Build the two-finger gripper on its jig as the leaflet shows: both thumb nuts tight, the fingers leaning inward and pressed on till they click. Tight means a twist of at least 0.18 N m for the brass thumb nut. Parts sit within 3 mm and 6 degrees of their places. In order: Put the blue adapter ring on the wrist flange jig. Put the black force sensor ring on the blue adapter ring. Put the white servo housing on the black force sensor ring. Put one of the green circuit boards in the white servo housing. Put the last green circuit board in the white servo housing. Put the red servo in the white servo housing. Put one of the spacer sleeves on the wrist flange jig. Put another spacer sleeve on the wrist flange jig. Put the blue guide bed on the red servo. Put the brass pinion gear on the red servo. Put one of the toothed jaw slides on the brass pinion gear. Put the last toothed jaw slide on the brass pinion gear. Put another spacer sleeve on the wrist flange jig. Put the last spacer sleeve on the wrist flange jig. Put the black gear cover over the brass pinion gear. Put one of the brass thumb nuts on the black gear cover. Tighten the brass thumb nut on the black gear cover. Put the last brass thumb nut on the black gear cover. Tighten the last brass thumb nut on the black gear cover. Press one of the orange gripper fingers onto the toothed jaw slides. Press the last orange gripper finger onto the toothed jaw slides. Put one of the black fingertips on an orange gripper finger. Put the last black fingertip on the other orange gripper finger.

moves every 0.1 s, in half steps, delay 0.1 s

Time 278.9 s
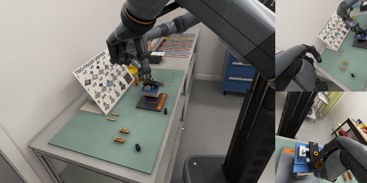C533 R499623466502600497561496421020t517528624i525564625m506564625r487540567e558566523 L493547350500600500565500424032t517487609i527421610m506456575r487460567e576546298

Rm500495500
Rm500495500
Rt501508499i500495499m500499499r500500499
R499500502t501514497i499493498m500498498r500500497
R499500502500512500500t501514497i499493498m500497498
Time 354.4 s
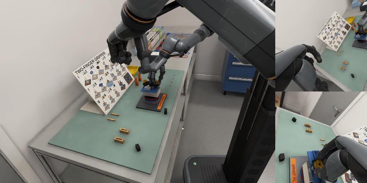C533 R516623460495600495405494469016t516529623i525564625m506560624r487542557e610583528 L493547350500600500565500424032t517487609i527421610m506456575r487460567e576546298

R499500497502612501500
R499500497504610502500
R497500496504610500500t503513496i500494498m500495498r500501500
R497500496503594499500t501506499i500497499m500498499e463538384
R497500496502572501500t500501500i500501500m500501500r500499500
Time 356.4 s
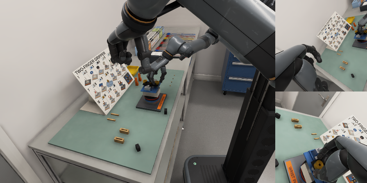C533 R516623459495600496411494456027t516525624i525569625m506568624r487540566e608581530 L493547350499600500565501424032t517487609i527421610m506456575r487460567e576546298

R496496503498406499500
R496498503498412499500r500500501
R496498505498412499500e415424528
R496496505498414499500
R497496501498406499500
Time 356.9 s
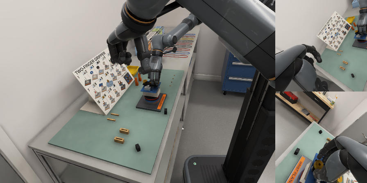C533 R515623460499600494467494406027t516525624i525569625m506568624r487540567e590560543 L493547350499600500565500424032t517487609i527421610m506456575r487460567e576546298

R499496497498396499500
R497496496499390497500
R497498496499388497500
R497498496501388498500
R500498496501390498500
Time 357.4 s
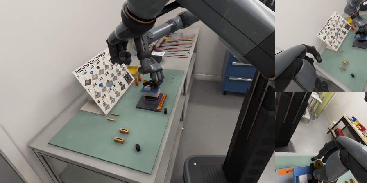C533 R515622459505600496568494427027t516525624i525569625m506568624r487540567e562562530 L493547350500600500565500424032t517487609i527421610m506456575r487460567e576546298

R501498498503404499500
R501502498503428499500t500502500i500499500m500499500e448494455
R500502500503456499500t500505500i500495500m500495500
Rt500505500
R499500502t500505500i500495500m500495500
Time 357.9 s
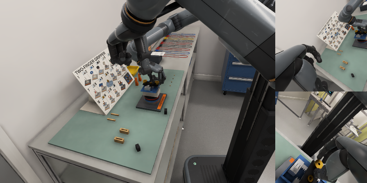C533 R515623459506600500597494475021t516528624i525566625m506565625r487540567e551561520 L493547349500600500565500424032t517487609i527421610m506456575r487460567e576546298

R500500500500500500500t501500500i500500499m500495500
Rm500495500
Rt501504499i500497500m500500499
Rt501511497i500494499m500498498r500500498
Rt501514497i499493499m500496498r500500497
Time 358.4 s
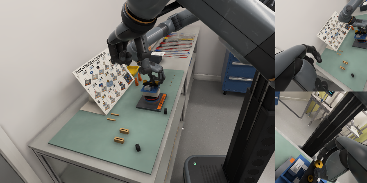C533 R515623459506600500597494475018t517528624i525565625m506562624r487540567e551561520 L493547349499600500565501424032t517487609i527421610m506456575r487460567e576546298

R500500500500516500500r500500497e506494510
R502500501500540500500r500500497
R502500501500570500500i499493498r500500497
R502502501500594500500t502513496r500500497
R502502501498606499500t502515496i499492498m500495498r500500497e580494565
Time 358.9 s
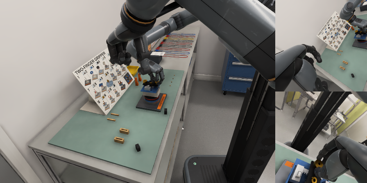C533 R515623459506600498573494432016t516530624i525564625m506561624r487540561e559561528 L493547350500600500565500424032t517487609i527421610m506456575r487460567e576546298

R502500501497610501500t502516495i499492498m500494498r500500497
R502500501499610502500
R502502501500610500500t503516495r500501498
R502502501499600502500m500494497
R502502501499588502500r500501499
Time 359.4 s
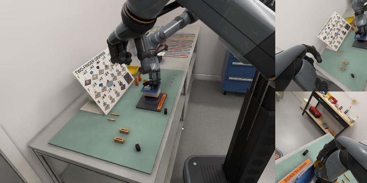C533 R515623460502600494489494401016t515530623i525564625m506561624r487541558e579557541 L493547350500600500565501424032t517487609i527421610m506456575r487460567e576546298

R501502498499582502500
R503500495499580502500i499491497r500501499e578562486
R502500496499580502500e590602461
R502500496499586502500
R500500496502598501500
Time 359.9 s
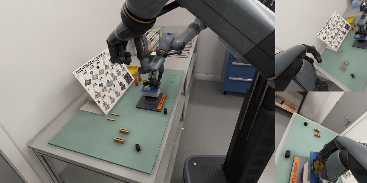C533 R516623460497600494423494437016t515530623i525563624m506560624r487542557e599567541 L493547350500600500565500424032t517487609i527421610m506456575r487460567e576546298

R499500497504608502500
R499500497504612502500
R499500497502612501500
R497500496502610501500t505517495i499493498m500495498r500501500e483568365
R497500496502602501500t503510498i500496499m500497499
